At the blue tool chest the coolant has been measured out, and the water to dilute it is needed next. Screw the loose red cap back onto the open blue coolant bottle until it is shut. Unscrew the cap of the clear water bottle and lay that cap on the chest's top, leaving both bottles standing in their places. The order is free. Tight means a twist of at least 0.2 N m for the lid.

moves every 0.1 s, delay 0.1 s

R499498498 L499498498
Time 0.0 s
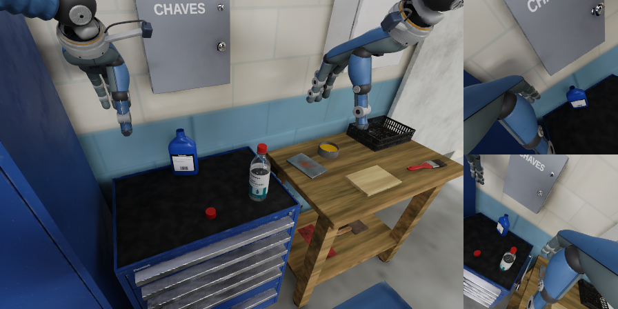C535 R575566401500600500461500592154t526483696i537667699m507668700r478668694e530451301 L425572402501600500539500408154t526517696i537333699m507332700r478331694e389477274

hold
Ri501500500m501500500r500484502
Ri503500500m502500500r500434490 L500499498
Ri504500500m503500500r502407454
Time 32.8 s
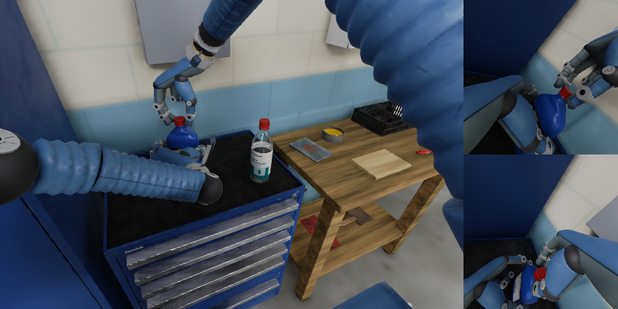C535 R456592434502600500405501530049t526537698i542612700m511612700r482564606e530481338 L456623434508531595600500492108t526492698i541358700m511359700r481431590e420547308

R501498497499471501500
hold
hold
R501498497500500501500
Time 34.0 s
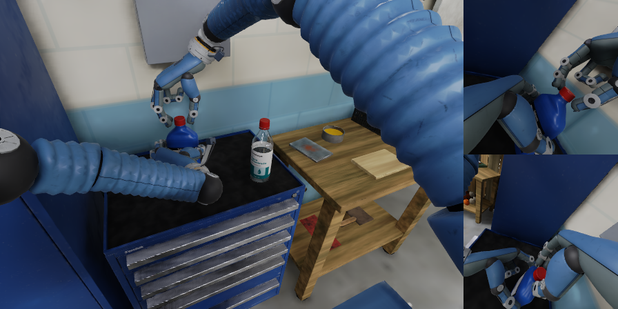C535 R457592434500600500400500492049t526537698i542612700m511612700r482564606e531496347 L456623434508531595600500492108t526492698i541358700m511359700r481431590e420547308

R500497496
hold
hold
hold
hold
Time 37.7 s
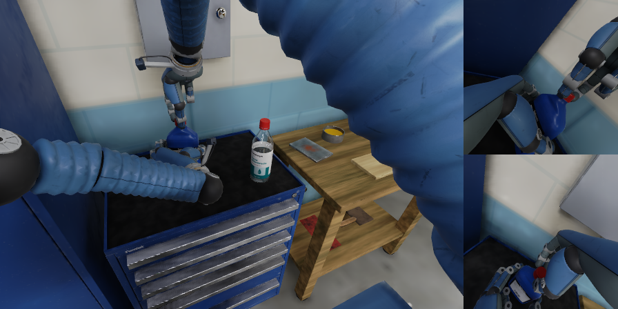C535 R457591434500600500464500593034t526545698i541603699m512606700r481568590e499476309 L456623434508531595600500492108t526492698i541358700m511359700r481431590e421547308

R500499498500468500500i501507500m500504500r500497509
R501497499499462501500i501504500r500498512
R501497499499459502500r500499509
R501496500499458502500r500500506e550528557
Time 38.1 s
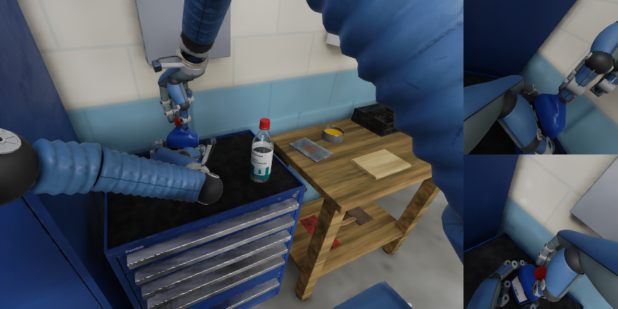C535 R457592433502600500436501577048t526538698i542612700m512612700r482565599e516472321 L456623434508531595600500492108t526492698i541358700m511359700r481431590e421547308

R500497499499456502500r500500503e534540553
R499497499500455502500r500500502
R499498498499456502500e509560546
R501499499499460502500
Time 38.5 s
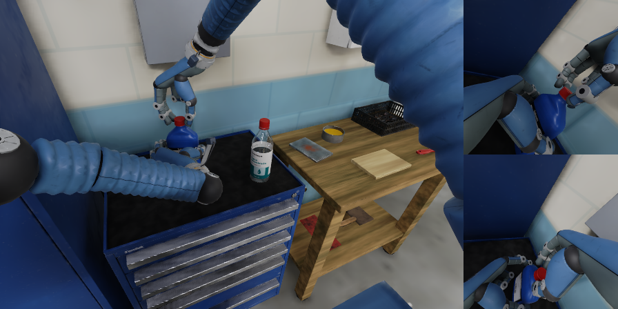C535 R456592434502600500406502534048t526538698i542612700m512612700r482565606e530480336 L456623434508531595600500492108t526492698i541358700m511359700r481431590e420547308

R502499498499468502500e492565535
R501500497499481501500
R501499496
hold
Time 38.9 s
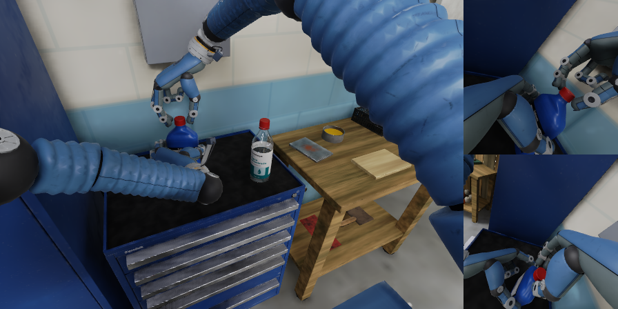C536 R457592434500600500400500493048t526538698i542612700m512612700r482565606e530495346 L456623433508531595600500492108t527492698i541358700m511359700r481431590e420547307

R500498496500500500500
hold
hold
Rt500507500i500493500m500492500
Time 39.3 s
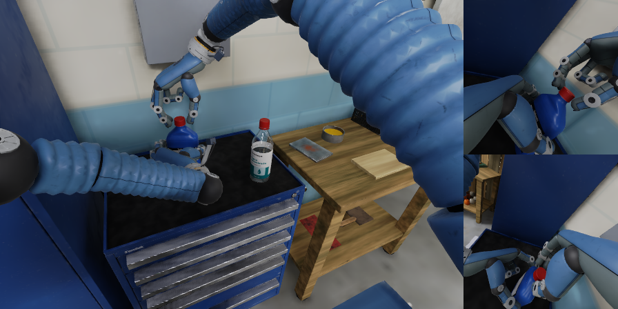C535 R457591434500600500400500491048t526538698i542612700m512612700r482565606e530495346 L456623433508531595600500492108t526492698i541358700m511359700r481431590e420547308

Rt500512500i500489500m500488500
Rt500511500i500488500m500488500
Rt500499500i500501500m499500500
Rt501505498i499501499m499498498r500500498
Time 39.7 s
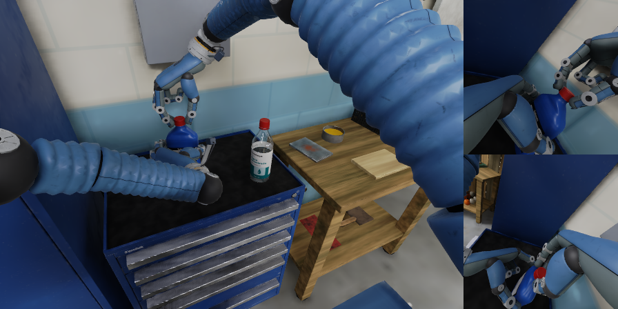C535 R457592434500600500400500491032t526545699i542601700m512603700r482565606e530496346 L456623433508531595600500492108t527492698i541358700m511359700r481431590e420547308

Rt501513496i499498498m499495496r500500495
Rt502518495i499493498m500492497
Rr500500495
R499497497500506500500t501516496i499494499m500491497r500500495
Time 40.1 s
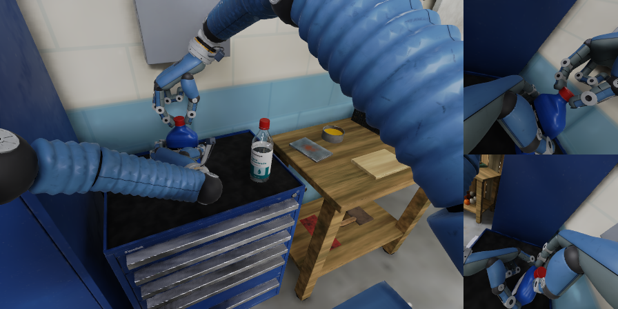C535 R457592434500600500400500491030t527547697i541601698m511604699r482565602e530496346 L456623433508531595600500492108t527492698i541358700m511359700r481431590e420547308

R499497497500518500500t500511498i499496500m500493498
R499497497500530500500t500510498i499497500r500501496
R499497497501539500500t501513497i500497499m500493498r500501496e487466472
R499498497501544500500t501515496i500496498m499492497r500501496
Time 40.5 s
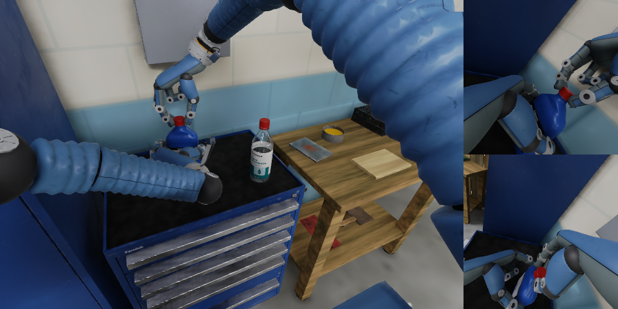C536 R457592433500600499400500503030t526546697i541601699m511603699r482565597e529489342 L456623433508531595600500492108t527492698i541358700m511359700r481431590e420547307

R500498498501546499500t502517496i499495499m499491497r500501496
R500498498501546499500i499495499r500502497e454485459
R500498498501544499500t501518496i499494499m500490497
R500498498501540499500r500502499
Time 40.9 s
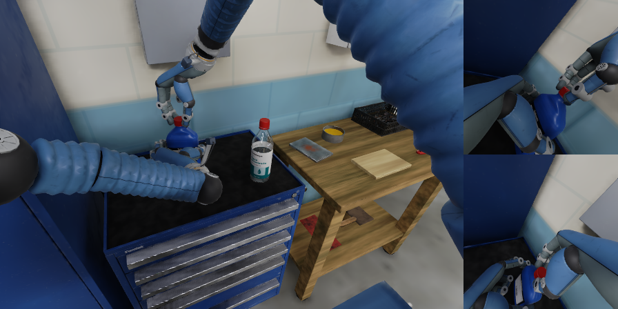C535 R456592434499600499419500559029t526547697i541601699m511603699r481567591e520475327 L456623434508531595600500491108t527492698i541358700m511359700r481431590e420547308

R500498498501534498500
R499498498501528498500e448522472
R499498498501523498500e467518484
R500498498501515498500e484513496
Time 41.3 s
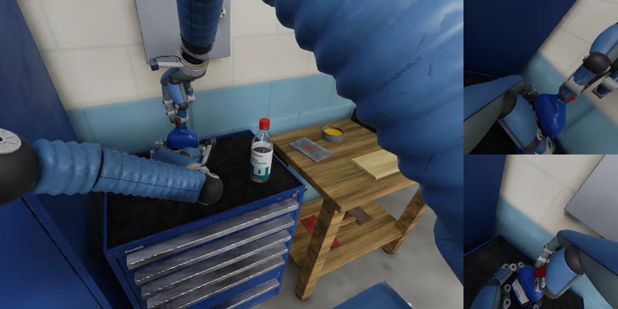C535 R457592434498600499452500588029t526547698i541601699m511604700r481569590e502476312 L456623434508531595600500491108t527492698i541358700m511359700r481431590e421547308

hold
hold
R501498498500500499500
hold
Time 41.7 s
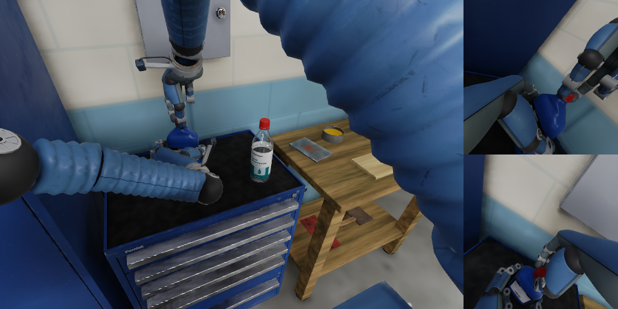C535 R457592434499600500465499594029t526547698i541601699m511604700r481569590e499476309 L456623434508531595600500492108t526492698i541358700m511359700r481431590e421547308

R500498498t501513496i499494498m500491497
Rt500505499i500498499m500497499
Rt500499500i500501500m500501500
Rt500498500i500502500m500502500
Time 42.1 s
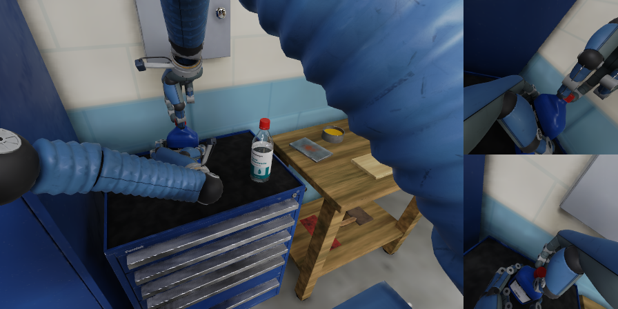C535 R457592434500600500464500593030t526547698i542601699m511604700r481569590e499476309 L456623434508531595600500492108t526492698i541358700m511359700r481431590e421547308

R500498498500498500500t500497500i500503500m500503500
R501498498500488500500t500496500i500504500m500504500
R500498498499476500500t500493500i500509501m500507500r500497506e547495544
R501498499499467500500m500505500r500496510
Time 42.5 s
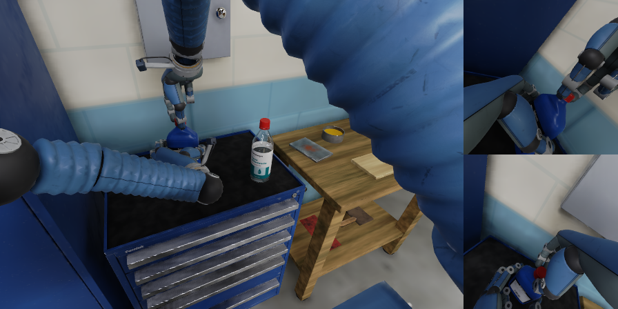C535 R457592434500600500461500592037t526543698i542605699m511608700r481569590e501476310 L456623434508531595600500492108t526492698i541358700m511359700r481431590e421547308

R501497499499462501500i500504500m500502500r500496511
R501497499500459502500r500499509
R500496499500457502500r500500506e547529556
R500497499500456502500e532542553
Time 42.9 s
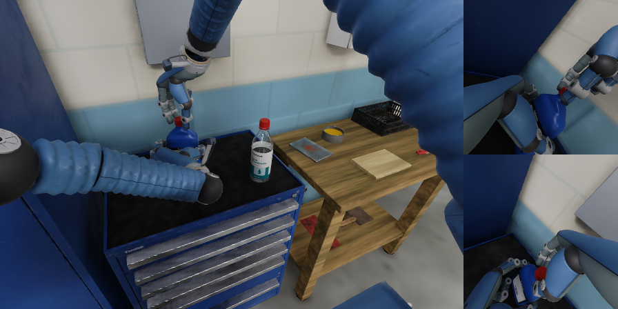C535 R457592434502600500426502567048t526538698i542611699m511612700r482564603e522473326 L456623434508531595600500492108t526492698i541358700m511359700r481431590e420547308

R500497499499455502500
R500499498499457502500r500500501e507562547
R501499499499460502500
R501499497499470502500e491561532
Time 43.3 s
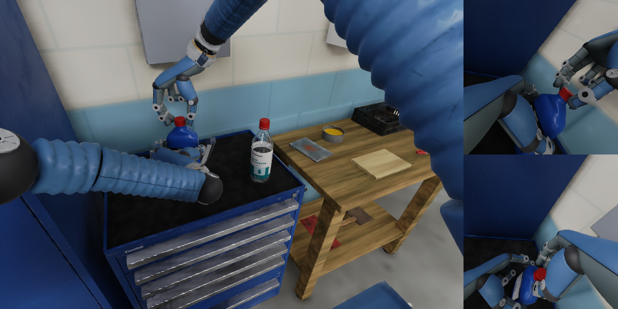C535 R456592434502600501403501525048t526538698i542611699m511612700r482565606e531485341 L456623434508531595600500492108t526492698i541358700m511359700r481431590e420547308

R501499496499483501500
hold
hold
R500498497
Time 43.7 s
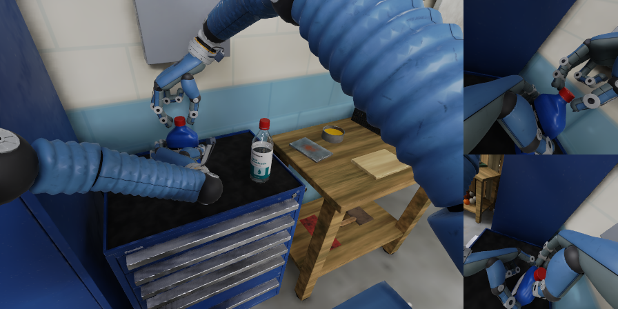C536 R457592433500600500400500491048t526538698i542611699m511612700r482565606e530495346 L456623433508531595600500492108t526492698i541358700m511359700r481431590e420547307

hold
Rt500501500m500498499
Rt500509500i500492500m500490499
Rt500512500i500489500m500488500
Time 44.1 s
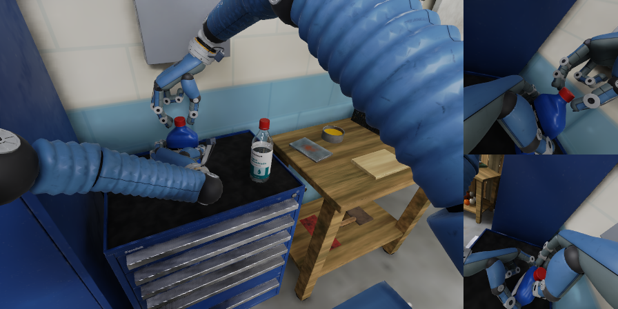C535 R457592434500600500400500492048t526538698i542611699m511612700r482565606e530496347 L456623434508531595600500492108t526492698i541358700m511359700r481431590e420547308

Rt500511500i500489500m500489500
Rt500499500i500501500m500501500
Rt501506498i499501499m500499498r500500498
Rt501513496i499498499m499495497r500500495
